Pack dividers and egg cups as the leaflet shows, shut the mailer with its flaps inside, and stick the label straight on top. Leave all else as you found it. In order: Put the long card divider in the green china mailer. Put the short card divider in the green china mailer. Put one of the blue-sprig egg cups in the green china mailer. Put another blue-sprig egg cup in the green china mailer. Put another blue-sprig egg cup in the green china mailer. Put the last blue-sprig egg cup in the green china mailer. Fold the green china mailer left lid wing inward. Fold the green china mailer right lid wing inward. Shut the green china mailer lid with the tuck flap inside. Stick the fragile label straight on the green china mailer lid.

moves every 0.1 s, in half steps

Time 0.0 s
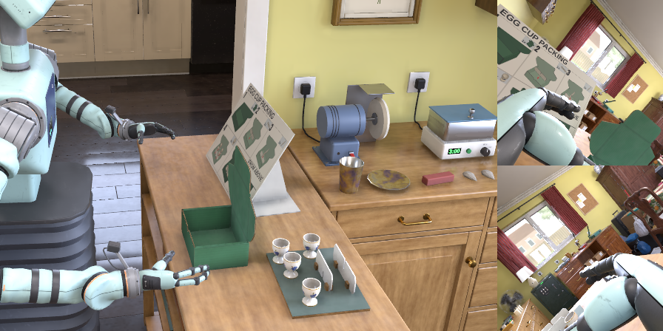C527 R479727569561500579579496439081t513490603i518589604m503590605e366714532 L444727727544502410411509456081t513510603i518411604m503411605e341702772

R500504496 L501500497t500499500
R501506497t500506501i500494501m500494500 Lt500494501i500506501m500506500
R501504497500498500500t500511501i500489501m500488500 L500500496500498500500t500489501i500511501m500512500
Rt500511501i500488501m500488500 Lt500485501i500512501m500512500
Rt500512500i500489500m500488500 Lt500487500i500511500m500512500
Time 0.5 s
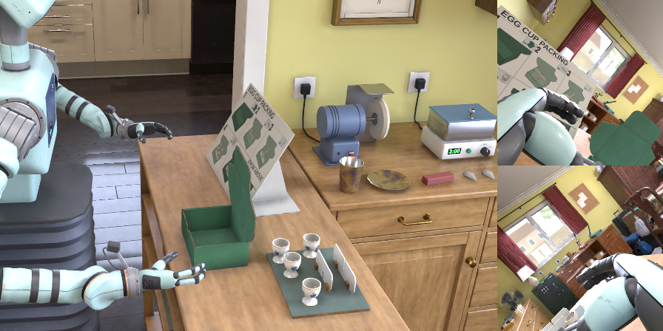C527 R478727570560500580580496440065t513500605i518577606m503578605e366713531 L443727727545502411411509455063t513498605i518423606m503422605e340702772

Rt500511500i500489500m500488500 Lt500489500i500511500m500512500
Rt500512500i500489500m500488500 Lt500488500i500511500m500512500
Rt500512500i500489500m500488500 Lt500487500i500511500m500512500
Rt500511500i500488500m500488500 Lt500489500i500512500m500512500
R502506495t500510500i500494500m500495500 Lt500499500i500503500m500502500
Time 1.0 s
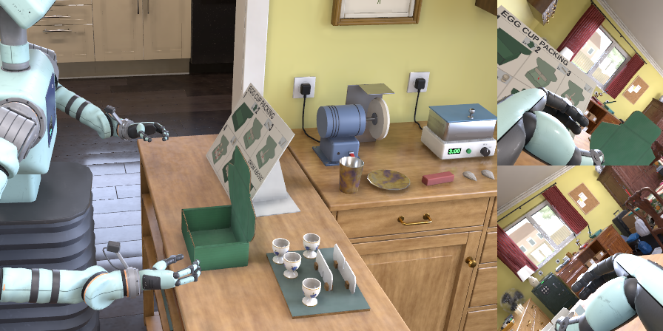C527 R478727570560500580580496440030t513517605i518560606m503560605e366713531 L443727727545502411411509455028t513481605i518440606m504440605e340702772

R503508494t500503500i500494500m500495500 L503502494t501489498i500509498m500504499
R502508495t500503500m500496500 L502502492t500498500i500504500m500504500
Rt500502499i500496499m500498499 Lt500496500
Rt501513497i500491498m500495499 Lt501490497i500507498m500504499
Rt500501500i500499500m500499500 Lt500501500i500501500m500501500
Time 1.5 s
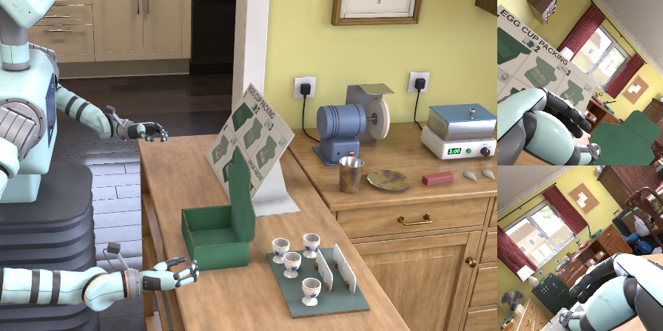C527 R479727569560500580580496440015t513526603i518552605m504555605e366713531 L444727726545501411411509455014t514473603i518448604m504445605e340702772

Rt501507499i500496499m500497500 Lt499502500i500499500
R506508494498500501500t499496501i500504500m500501500 L502500496
R523516492493500504500i500503500m500501500
R548524484483502507500i500504501
R573532479475504512500
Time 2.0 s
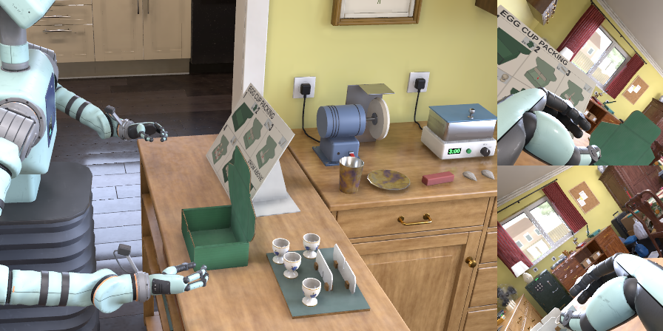C527 R486730567561509579579493440019t512524604i518555605m503555605e371714530 L444727726545502411411509455020t512477604i518445605m504444605e340702772

R597536473468504516500t500499500
R616536466461506520500e594534527
R629528464454506524500e608532536
R633512464452502529500e620524542
R631494463456500532500e629514549
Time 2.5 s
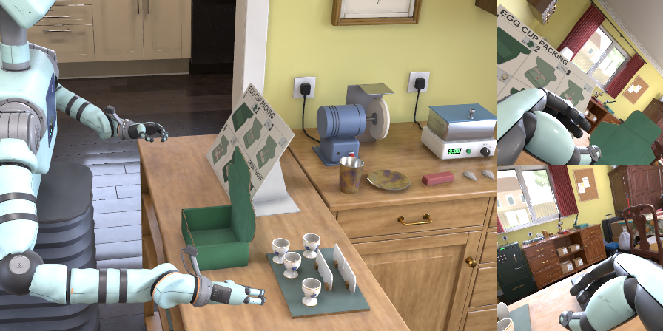C527 R519737558557550565579486441020t512523604i518556605m504555605e399714532 L444727726545502411411509455020t512477604i518445605m504444605e340702772

R621476466459498533500e631496552
R605460470461494533500e627474550
R587444476465490531500e617452544
R566434483471488530500e602438539
R546432488476488527500e584436535
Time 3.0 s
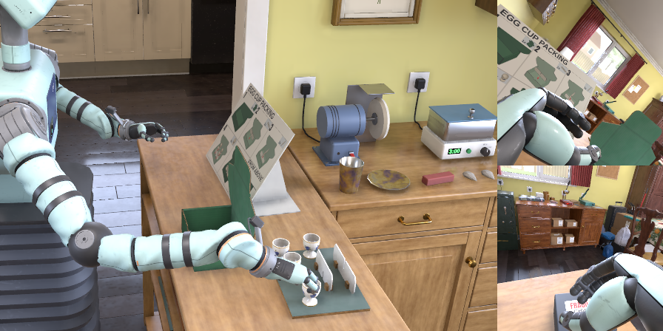C527 R542723552533581549587493452020t512523604i518556605m504555605e432704543 L444727726545502411411509455020t512477604i518445605m504444605e340702772

R530436492481486523500e565440530
R519444496485488518500e550448523
R511458499491490512500e533462518
R505478497495494507500
R504492495
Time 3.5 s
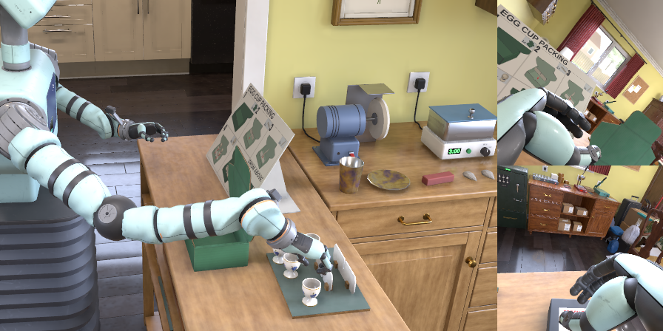C527 R545712551519588543592500460020t512523604i518556605m504555605e444691548 L444727726545502411411509455020t512477604i518445605m504444605e340702772

hold
hold
hold
B499498503
B497493512
B493485525
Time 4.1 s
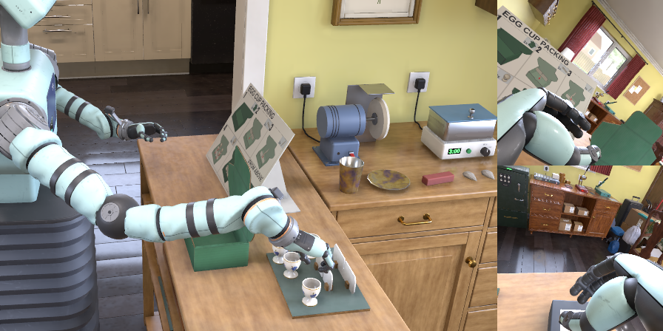C527 R546712554518589543592500461020t512523604i518556605m504555605e445691548 L443727727546501411412509454020t512477604i518445605m504444605e338702770

B490477538
B487470549
B485463558
B484458566
B483456572
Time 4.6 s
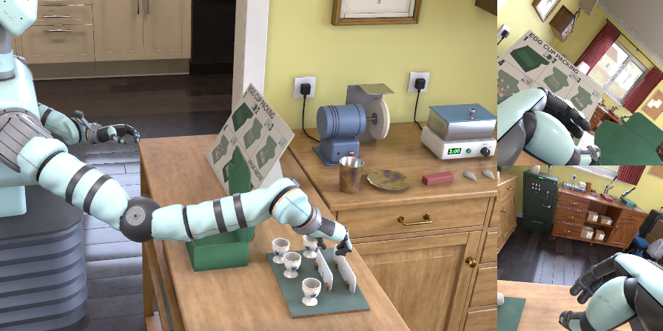C527 R558712570509588546598500480020t512523604i518556605m504555605e459691547 L423726720562502422422509438020t512477604i518445605m504444605e311702743

R499504503 B482452576
B482453575
R483492507 B482454571
R495500512 B483458567
B485463560
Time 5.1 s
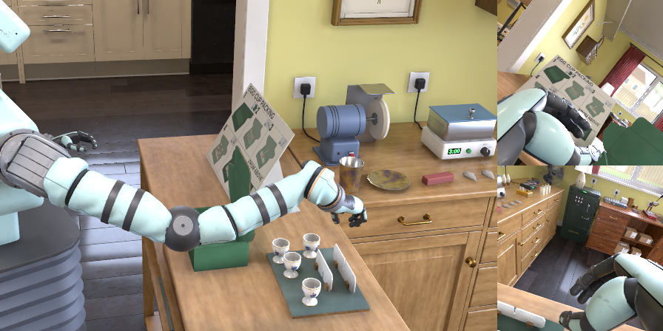C527 R567711597497588547600500508020t512523604i518556605m504555605e480692549 L396726704582502442442509419020t512477604i518445605m504444605e283701698

B488469551
B490476541
B493483529
B496491515
hold
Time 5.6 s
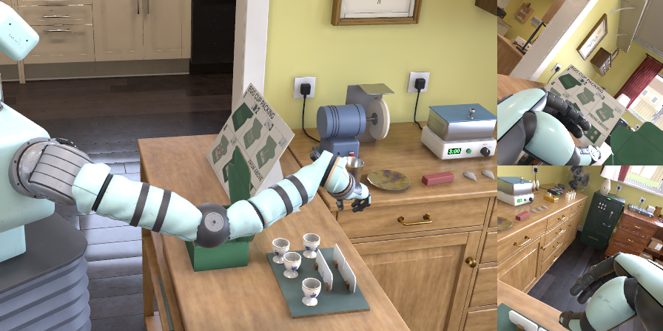C527 R571713613490588546598500521020t512523604i518556605m504555605e490692553 L387726695589502454454509412020t512477604i518445605m504444605e275701674

hold
hold
hold
hold
hold
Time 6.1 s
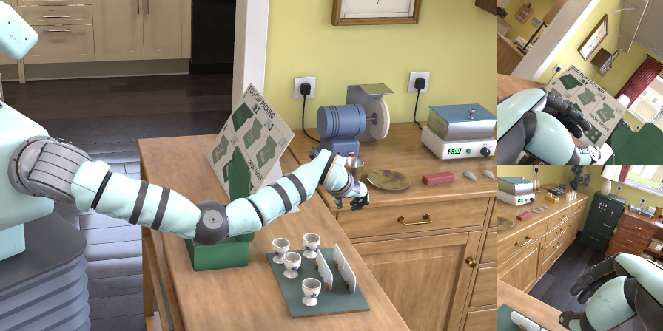C527 R570712614490588546598500521020t512523604i518556605m504555605e490692552 L386727696589502454454509412020t512477604i518445605m504444605e275701673

hold
hold
hold
hold
R499510498e501508502 L499510498e500502504
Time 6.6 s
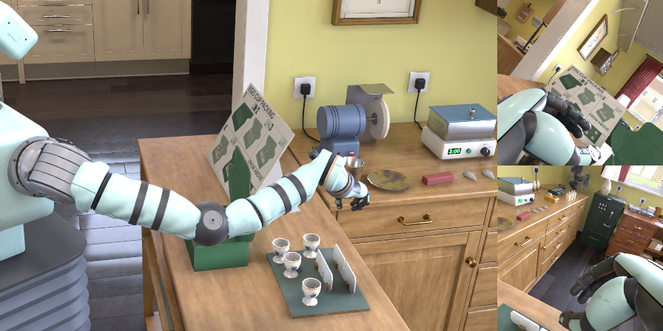C527 R570712614490588546598500521020t512523604i518556605m504555605e490692552 L386727696589502454454509412020t512477604i518445605m504444605e275701674

R499524498e503522501 L499522498e500512509
R499538498e504538500 L499536498e501524511
R499548498e504548500 L499546498e501530511
R500554500e504550500 L500552500e504534511
R500550500e504548500 L498550501500500500500e503534510
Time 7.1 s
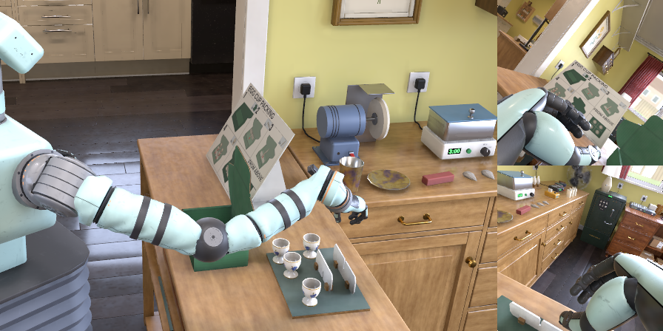C527 R570724614490588546598500521020t512523604i518556605m504555605e490703552 L386737696589502454454509412020t512477604i518445605m504444605e276708676

R497542499500500500500e505546497 L497546499e502532508
R496540498e507544496 L499542498e501530506
R498536497e507542496 L499536498e501528506
R499536498e508540498 L499536498500500500500e501528506
R499538498e508540498 L499538498e501528506
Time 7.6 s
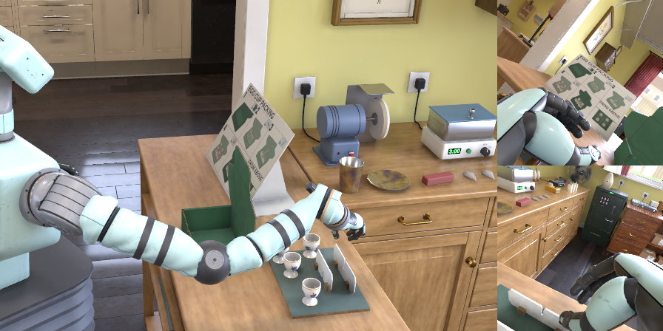C527 R570735614490589545598501521020t512523604i518556605m504555605e491715551 L386748696589502454454508412020t512477604i518445605m504444605e276717678

R499538498e507540496 L497538499e502528508
R497536499e509540495 L497538499e502528508
R497536499e508540493 L499538498e502528508
R499534498e509538492 L499536498e503526510
R498526497e511536491 L497528499e501520511
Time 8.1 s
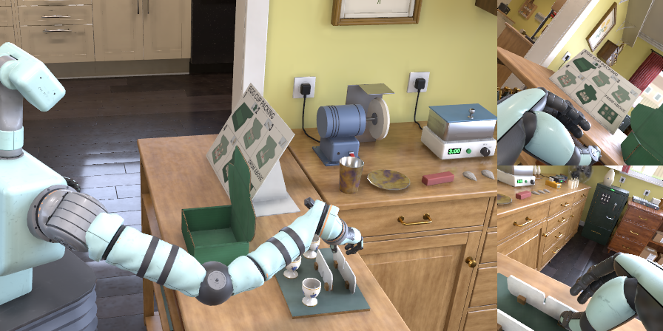C527 R570745614490589545598500521020t512523604i518556605m504555605e493727549 L386759696589502454454508412020t512477604i518445605m504444605e277725680

R496512498e509524492 L497516499e500510509
R497500499e505506497 L499504498e501502506
hold
hold
hold
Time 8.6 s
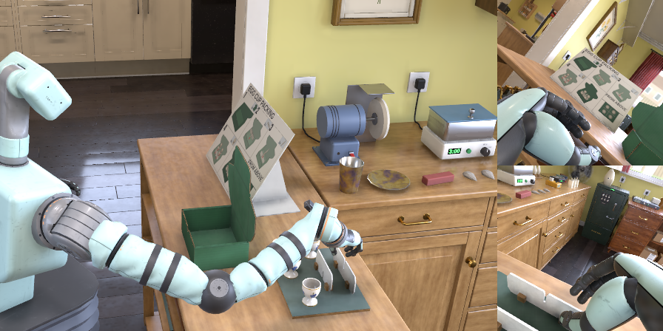C527 R570745614490588546598500521020t512523604i518556605m504555605e494730547 L386760696589502454454508412020t512477604i518445605m504444605e277726681

hold
hold
L505508504503500501500
L515512514505498504500
L530516524506496506500
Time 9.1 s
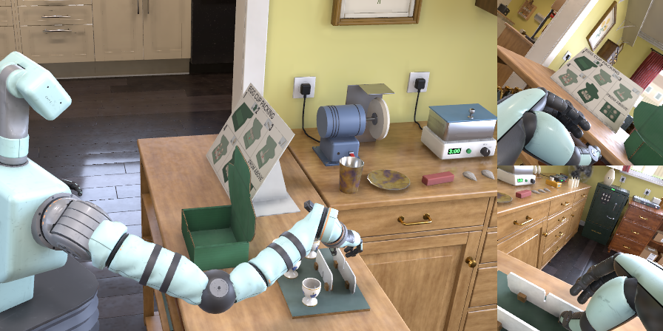C527 R570746614490588546598501521020t512523604i518556605m504555605e494730547 L389761698589504455455510411020t512477604i518445605m504444605e279730682

L547520533508496509500
L561524543510496513500
L578522548509496516500
L594518548508498518500
L611512545509500520500
